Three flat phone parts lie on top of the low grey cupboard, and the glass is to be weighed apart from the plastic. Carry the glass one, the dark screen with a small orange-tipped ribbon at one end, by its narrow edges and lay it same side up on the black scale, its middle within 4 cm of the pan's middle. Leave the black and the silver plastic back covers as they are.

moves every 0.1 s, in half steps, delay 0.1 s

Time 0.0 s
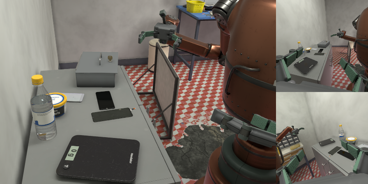C530 R523589504469507405405497530138e623619559 L556579361447511584580538546138e672601328

hold
R496506493502500498500
R488514482505502495500
R477526464512504489500
R466536448517508484500
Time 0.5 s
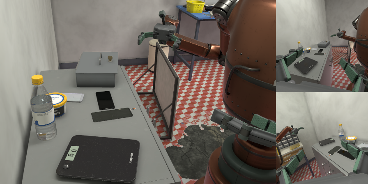C530 R522591501469510405405499531138e622619560 L556579361447511584580538546138e672601328

R457546436524512478500
R451550429527514473500
R451550429530516471500
R454548433532518470500
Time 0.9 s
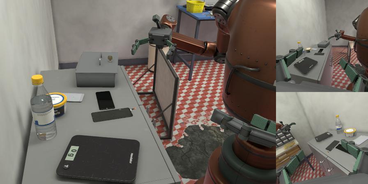C530 R513600488465531412408508539138e614616567 L556579361447511584580538546138e672601328

R457544438534522470500
R460540441534522470460
R461534447532524470460e366440559
R464532451530524471460e350444542
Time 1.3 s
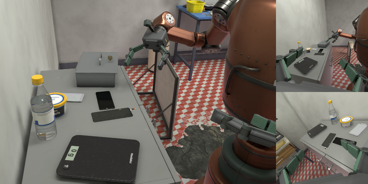C530 R507606479463551423415515551134e595606579 L556579361447511584580538546138e672601328

R467530454531526473460e339448524
R467528456531528473460e330448508
R468528458531528474461
R470528460531530474500
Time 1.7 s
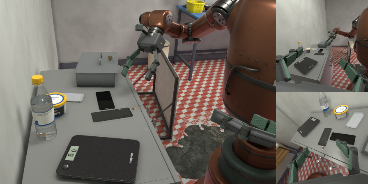C530 R501612472462570439427518566099e568598581 L556579361447511584580538546138e672601327

R473528461529532475500
R473528463530532477500
R475532463530534479500
R475534461530534479500
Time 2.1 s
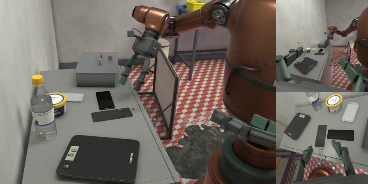C530 R496618464464585462445513582079e539589572 L556579361447511584580538546138e672601328

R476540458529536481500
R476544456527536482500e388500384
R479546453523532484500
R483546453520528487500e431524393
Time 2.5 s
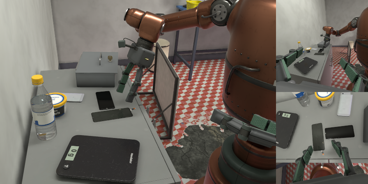C530 R492625457467593483464504593079e519587554 L555579361447511584580538546138e672601327

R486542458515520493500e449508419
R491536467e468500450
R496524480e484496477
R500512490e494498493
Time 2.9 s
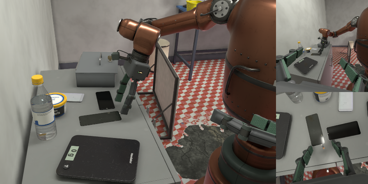C530 R490631451468594491470500596079e511588543 L556579361447511584580538546138e672601327

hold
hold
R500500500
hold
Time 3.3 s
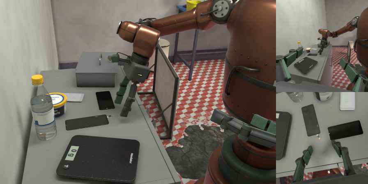C530 R490632451468594490470500595079e511588542 L556579361447511584580538546138e672601327

R498500498
R486498493
R472496484
R451494472
R431492460498500502500
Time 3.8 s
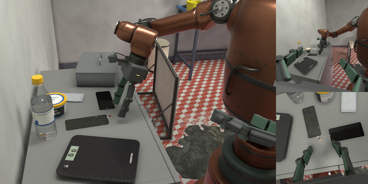C530 R486631449469594490470500595079e510588540 L556579361447511584580538546138e672601327

R413496450
R404500446499500504500
R408506449499500504500
R422512456
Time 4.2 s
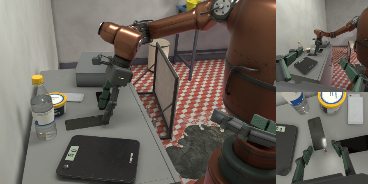C530 R471631440467594490470500595079e506588531 L555579361447511584580538546138e672601327

R444512470
R463512480
R481506488
R491504496498500502500
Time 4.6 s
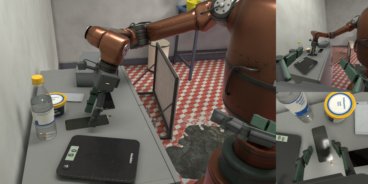C530 R463633436467594490470500595079e504589526 L556579361447511584580538546138e672601327

hold
hold
hold
hold
R500504500
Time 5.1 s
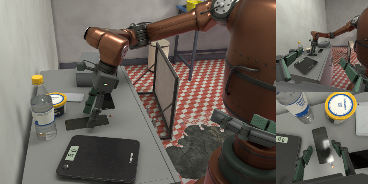C530 R463633436466593489470500595079e504589526 L556579361447511584580538546138e672601327

R500508500500500502500
R500514500
R500514500
R500512500
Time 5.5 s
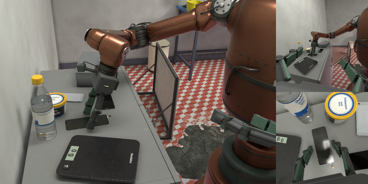C530 R463635436465593489470500595079e505590526 L556579361447511584580538546138e672601327

R500510502
R500500500
hold
hold
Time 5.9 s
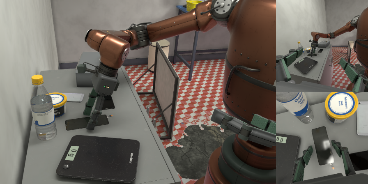C530 R463635436465593489470500595079e505590526 L556579361447511584580538546138e672601327

hold
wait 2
R500498502500500500479
hold
R500496502
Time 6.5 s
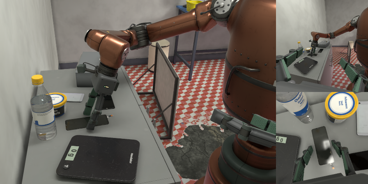C530 R463635436465593489470500595073e505590526 L556579361447511584580538546138e672601327

hold
hold
hold
R500490500
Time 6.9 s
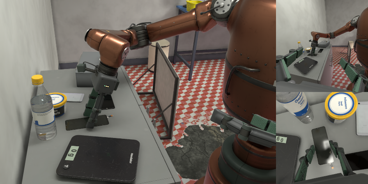C530 R463635436465593489470500595061e505589526 L556579361447511584580538546138e672601327

R500478500500500500495
R501458496
R505446493
R507446486
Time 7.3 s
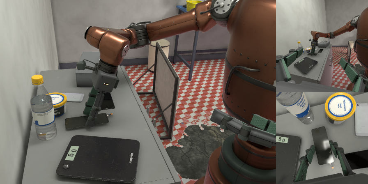C530 R463629435465593489470500595061e503587526 L556579361447511584580538546138e672601327

R509456484
R507474486
hold
hold
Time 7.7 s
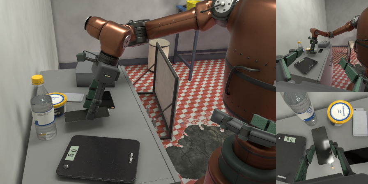C530 R464624433465593489470500595061e502585523 L556579361447511584580538546138e672601327

hold
R507496486500496500500
R514492470500492500500
R525488447500484500500
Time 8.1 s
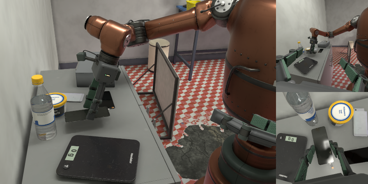C530 R465623431466593489468500595061e501585521 L556579361447511584580538546138e672601327

R533488429500478500500
R542490413500470500500
R546494403500464500500
R548498397500462500500e495514425
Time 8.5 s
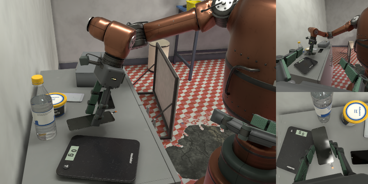C530 R471622418468593484454499589061e499586511 L556579361447511584580538546138e672601327

R548502397498460500500
R550510396498460500500
R547516399498462500500
R543524410500470500500
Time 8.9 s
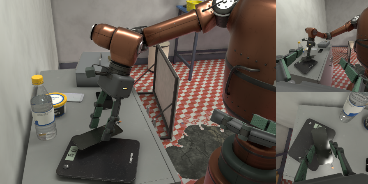C530 R479623400472593477435499576061e499588498 L556579361447511584580538546138e672601327

R535528428500478500500
R522528454498486500500
R513524475
R504516491
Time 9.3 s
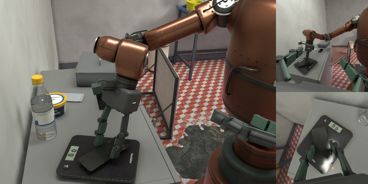C530 R484628390475593474427500569061e500590491 L556579361447511584580538546138e672601327

hold
hold
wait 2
R502502502
R502506502502500498500
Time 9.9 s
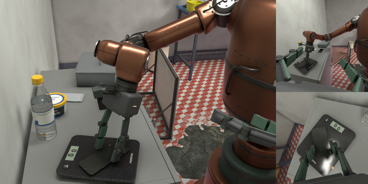C530 R484629390475593474427500568061e501591491 L556579361447511584580538546138e672601327

R502510502
R500510502
R500508500
R500510502
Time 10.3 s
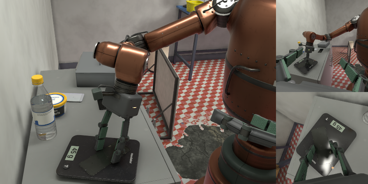C530 R484630390476593474427500568061e501591491 L556579361447511584580538546138e672601327

R500500500
hold
hold
hold
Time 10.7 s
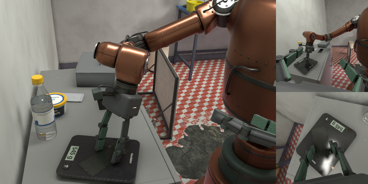C530 R484630390476594474427500568061e501591491 L556579361447511584580538546138e672601327

hold
hold
R500500502500500500510
R500500502500500500506
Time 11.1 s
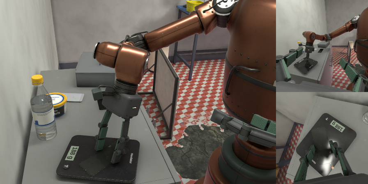C530 R484630390476594474427500568061e501591491 L556579361447511584580538546138e672601327

hold
R502498500
R502494500500500500511
R502486500
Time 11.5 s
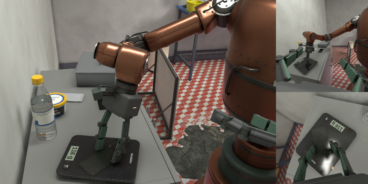C530 R484630390476594474427500568067e501591491 L556579361447511584580538546138e672601327

R502470502500500500524
R503450505
R509430510
R516410517
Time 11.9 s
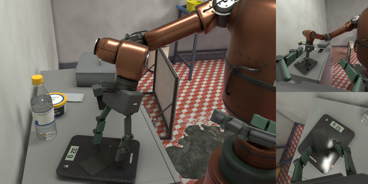C530 R485623391476594474427500568092e499588491 L556579361447511584580538546138e672601327

R522400526
R527400529e479444509
R527414529e477434516
R524434525e478430519
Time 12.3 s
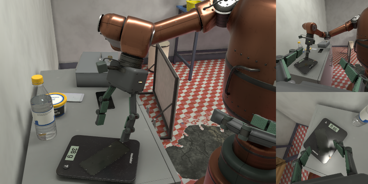C530 R488609394476593474427500569092e496579492 L556579361447511584580538546138e672601328

R517458519e483444516
R509478510e490466510
hold
hold
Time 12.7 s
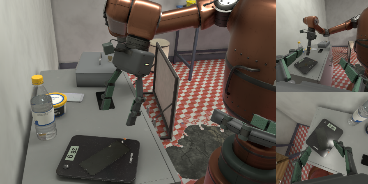C530 R491601397475593474427500569092e494571494 L556579361447511584580538546138e672601327

hold
hold
hold
hold
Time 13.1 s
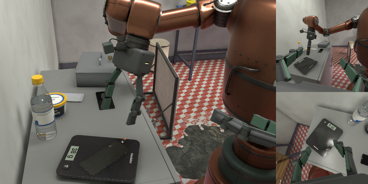C530 R491602397476594474427500569092e494571494 L556579361447511584580538546138e672601327

hold
hold
hold
hold
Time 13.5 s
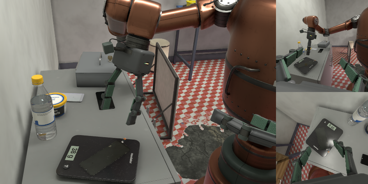C530 R491602397476594474427500568092e494571494 L556579361447511584580538546138e672601327

done
